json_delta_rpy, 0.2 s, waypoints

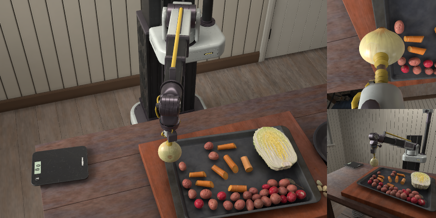R 776 -278 191, 0 0 -100, 0 100 0, 0. Camera 1825 -601 1482, -68 19 -71, 28 96 0

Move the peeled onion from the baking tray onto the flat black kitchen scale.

{"arm": {"position": {"x": -24.7, "y": -56.2, "z": -2.1}, "rotation": {"roll": -0.1, "pitch": 0.0, "yaw": 0.0}}}
